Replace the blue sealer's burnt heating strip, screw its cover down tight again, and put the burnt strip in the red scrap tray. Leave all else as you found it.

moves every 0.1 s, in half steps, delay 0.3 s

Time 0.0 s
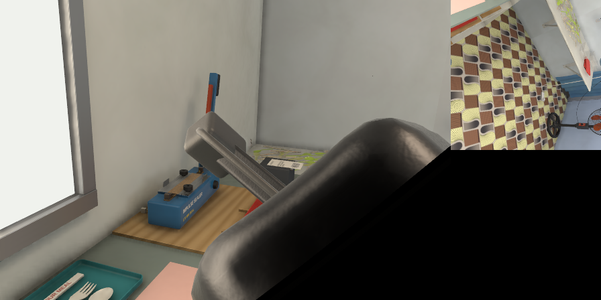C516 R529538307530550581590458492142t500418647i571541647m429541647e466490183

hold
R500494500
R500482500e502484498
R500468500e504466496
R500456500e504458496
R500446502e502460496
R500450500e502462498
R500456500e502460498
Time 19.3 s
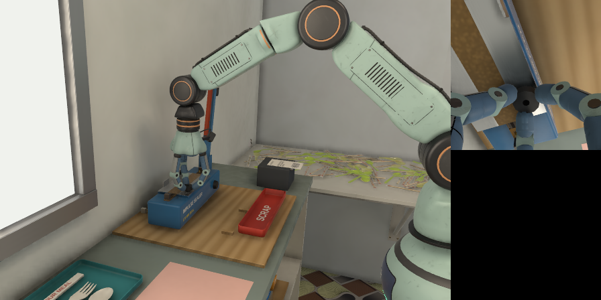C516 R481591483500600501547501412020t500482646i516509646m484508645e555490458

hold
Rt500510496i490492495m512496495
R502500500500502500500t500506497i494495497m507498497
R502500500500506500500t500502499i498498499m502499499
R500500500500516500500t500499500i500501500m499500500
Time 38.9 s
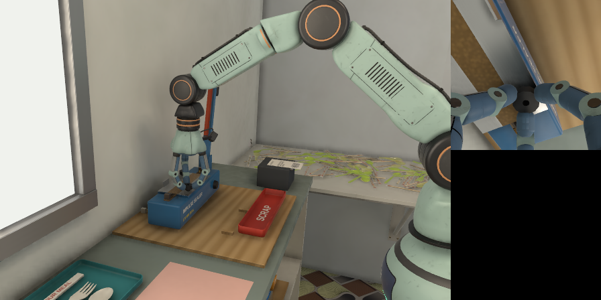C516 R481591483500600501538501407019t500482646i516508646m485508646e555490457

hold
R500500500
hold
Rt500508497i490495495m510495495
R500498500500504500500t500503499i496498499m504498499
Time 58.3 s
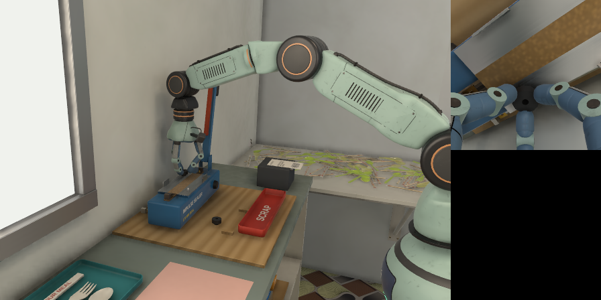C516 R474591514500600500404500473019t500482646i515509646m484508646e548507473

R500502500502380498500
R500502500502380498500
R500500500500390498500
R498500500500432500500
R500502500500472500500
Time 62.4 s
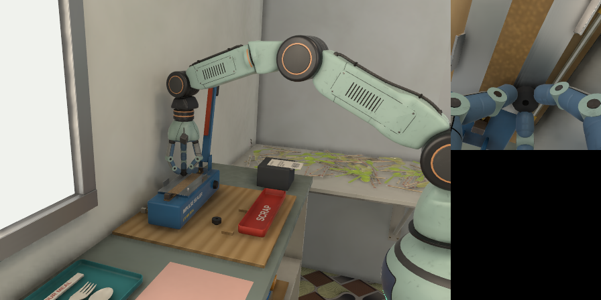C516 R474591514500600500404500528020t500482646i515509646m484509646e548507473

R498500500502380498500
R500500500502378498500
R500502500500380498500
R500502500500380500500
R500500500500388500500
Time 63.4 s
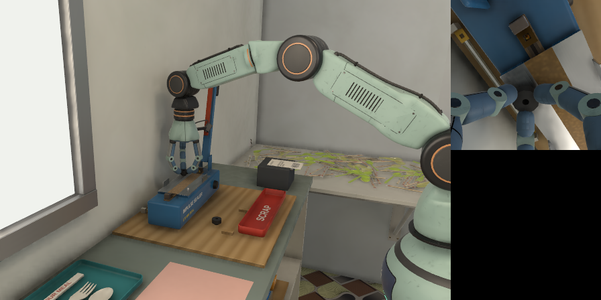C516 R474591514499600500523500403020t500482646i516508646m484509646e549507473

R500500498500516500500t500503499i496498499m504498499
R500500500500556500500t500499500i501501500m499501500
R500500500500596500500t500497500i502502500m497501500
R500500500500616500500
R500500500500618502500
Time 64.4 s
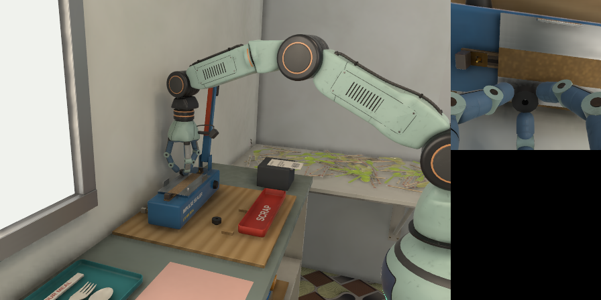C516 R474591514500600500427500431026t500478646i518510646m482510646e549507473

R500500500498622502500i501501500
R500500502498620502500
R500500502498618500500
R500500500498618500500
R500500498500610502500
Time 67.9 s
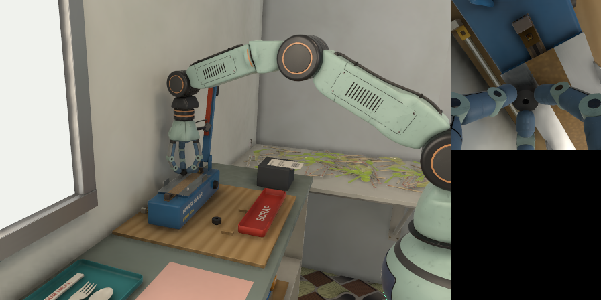C516 R474590514500600500522500403020t500482646i515509646m485509646e549507473

R500500500500618502500
R500500500498620502500
R500500500498622502500
R500500500498622502500
R500500500500620500500
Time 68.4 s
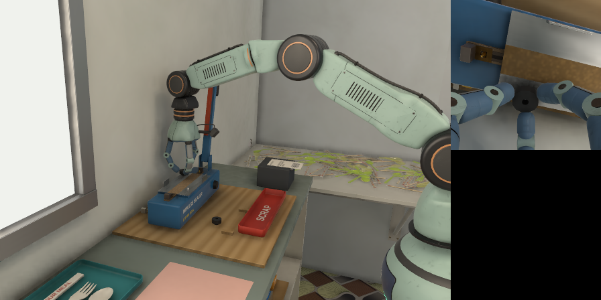C516 R474590514500600500436500423025t500479646i518511646m483510646e549507473

R500500500500620500500
R500500500500620502500
R500500500498620502500
R500500500498618502500
R500500500500620502500
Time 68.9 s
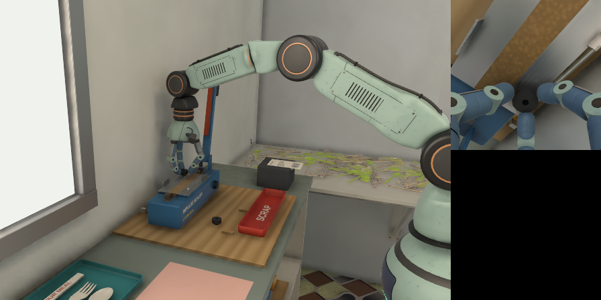C516 R474591514500600500403500525025t500479646i518511646m482511646e548507473

R500500500500612502500
R500500500500570500500
R500500500500526500500
hold
hold
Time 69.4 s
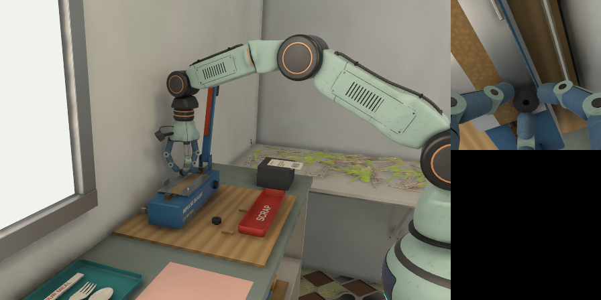C516 R474590514500600500473500596025t500479646i518511646m482511646e549507473

R500500500500496500500t500504501i498498501m498500501
R500500500500486500500
R500500500500446500500t500505500i497498500
R500500500500404498500t500502499i498499499m502499499
R500500502500384498500t500505497i494496497m507496497
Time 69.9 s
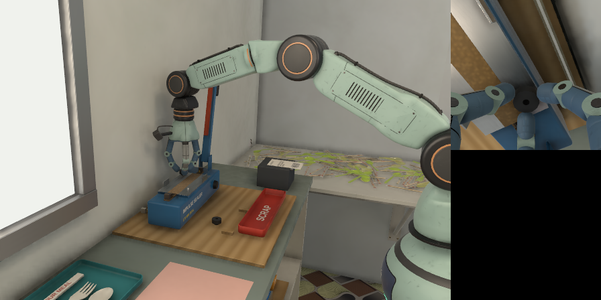C516 R474590514500600500475500597024t500480647i517510646m482511646e549507473

R500500502500378498500t500509496i490493495m512494495
R500500500500380500500t500512494i488492493m514493493
R500500500502380500500i487492493
R500500500502378498500t500512494
R500500500502380498500i488492493m512493494
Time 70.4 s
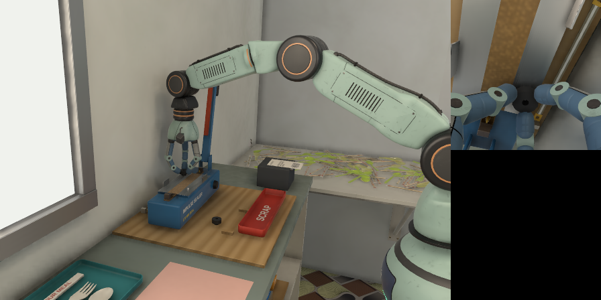C516 R474591514500600500408500539020t500482647i515509646m483509646e548507473

R498500502500382498500
R498500500500382498500
R498500500500378498500
R498500500502380498500
R498502500502380500500
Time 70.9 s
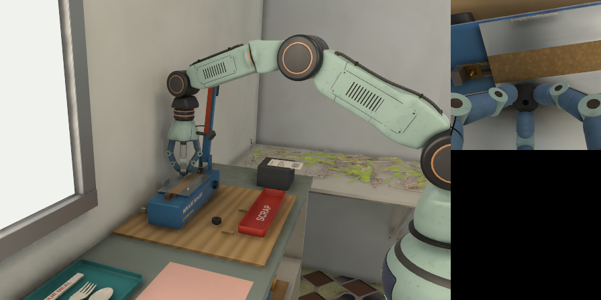C516 R475590514500600500425500434019t500482646i515509646m484509645e549507473

R498500500500388500500
R498500500500428500500
R498502498500474500500
hold
hold
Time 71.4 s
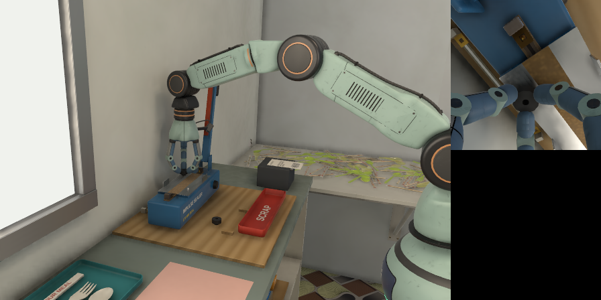C516 R475590514499600500520500402019t500482646i515509646m484509645e549507473

R498500498500506500500t500509496i490494495m508494496
R500500500500516500500t500503499i497498499m503498499
R500500500500556500500t500499500i501501500m499501500
R500500500500598500500t500497500i502502500m497501500
R500500498500614502500
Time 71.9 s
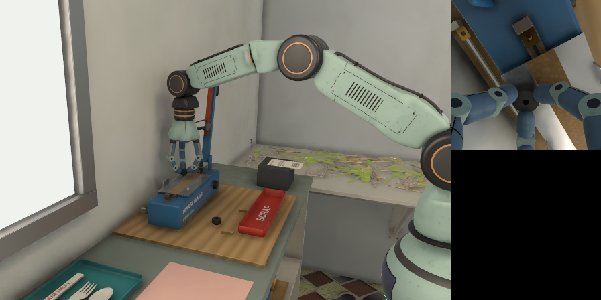C516 R475590514499600500522500403020t500482646i516508646m484509645e549507473

R500500498500618502500
R500500500498620502500
R500502502498620502500t500499500i501501500
R500500502498622502500
R500500500498622500500t500499500m500501501
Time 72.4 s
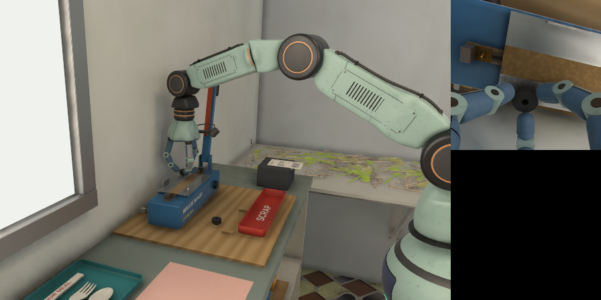C516 R475590514499600500436500423026t500479646i518510646m481510646e549506473

R500500500500620500500t500499500i501501501m499501501
R500500500500620502500
R500500498500618502500
R500500500498622502500
R500500500498620502500
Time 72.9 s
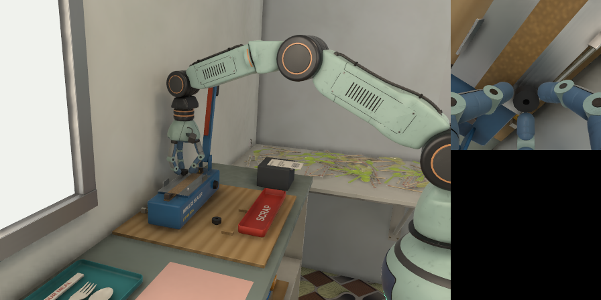C516 R474591514500600500403500524028t500478646i519511646m481511646e549507473

R500500500500612502500
R500500500500568500500
R500500500500526500500
hold
hold
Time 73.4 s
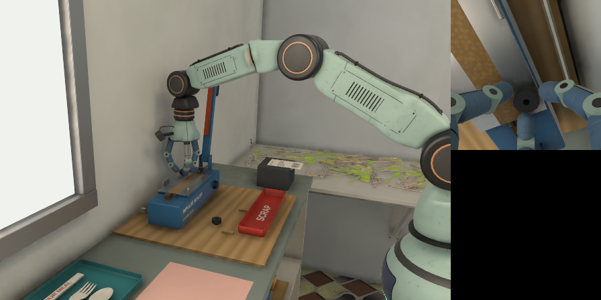C516 R475590514500600500473500596029t500477646i519512647m480511646e549507473

R500498500500494500500t500505500i495497500m504498500
R500500500500484500500
R500500500500444500500t500505500i495497500m504497500
R500500500500404498500t500501500i498499499m501500500
R500500500500384498500t500505498i493495496m506497497
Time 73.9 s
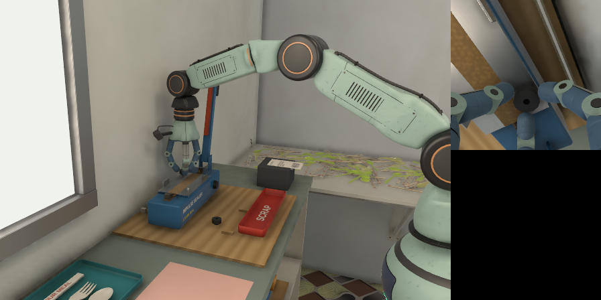C516 R475590514500600500475500597025t500480647i518511647m482511647e549507473

R500500500500382498500t500509496i488491493m512494494
R500500500500378500500t500512494i485489491m516492491
R500500500502380500500m515493492
R500500500502378498500
R500500500502380498500
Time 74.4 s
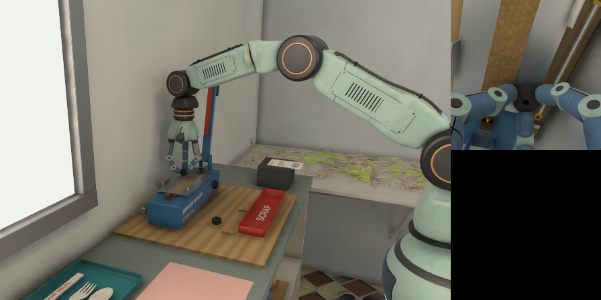C516 R474590514500600500408500539020t500482647i515510647m484509646e549507473

R500500500500382498500
R500500500500380498500i487489492
R500500500500378498500
R500500500502380498500
R500500500502378500500
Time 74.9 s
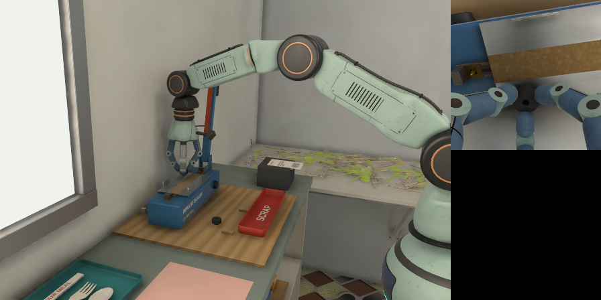C516 R474590514500600500425500434019t500482646i515510646m484508646e549507473

R500500500500386500500
R500500500500428498500
R500500500500472498500
Rt500510496i489491494m512495495
Rt500508497i491492495m510497496
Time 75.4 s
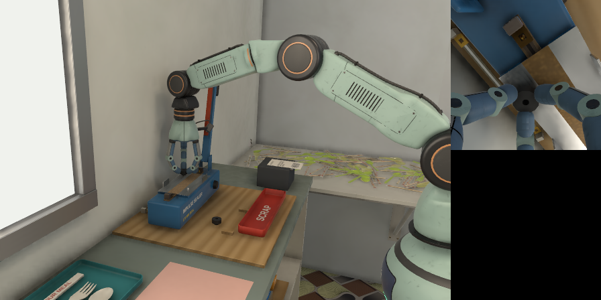C516 R474590514499600500519500402019t500482646i515509646m484509646e549507473

Rt500506497i493494496m507498497
R500500500500504500500t500502499i497498499m503499499
R500500500500516500500t500499500i501501500m499500500
R500500500500556502500t500497500i502502500m497501500
R500500500500596502500i502501500
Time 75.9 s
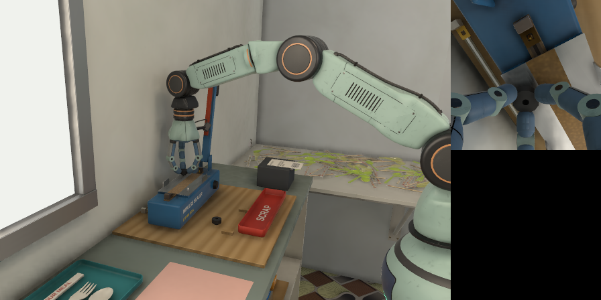C516 R474590514500600500524500403020t500482646i516509647m484509646e548507473

R500498500500616502500
R500498500500618502500i502501500
R500500500498618502500t500499500
R500500500498618500500m499501500
R500500500498620500500
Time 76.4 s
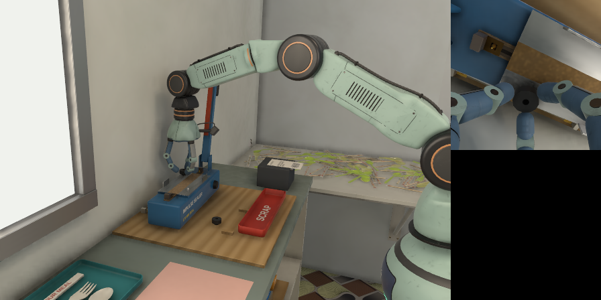C516 R474590514499600500453500412026t500479646i518511647m481510646e549507473

R500500500500620502500
R500500500500618502500
R500500500498618502500
R500500500498618502500
R500500500500622500500
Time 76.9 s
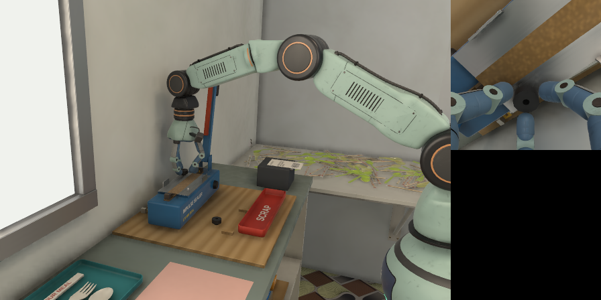C516 R475590514500600500400500503029t500478646i520511647m480511646e549507473

R500500500500620500500
R500500500500614502500
R500500500500568502500
R500500500500526500500
R500500500500504500500
